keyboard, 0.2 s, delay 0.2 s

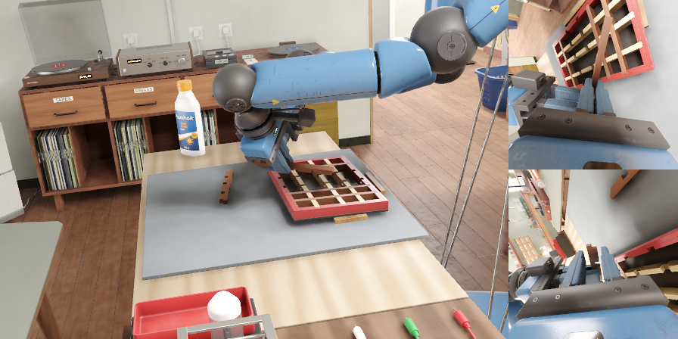R -10 397 1055, -38 61 -70, 29 80 53, 30. L 20 397 1024, 30 79 53, -38 61 -70, 8. Base. Camera 499, -3 37 93, 100 8 0

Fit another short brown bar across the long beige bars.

R> a1 r1 w26 i2 e5 l6 L> d1 w1 x8
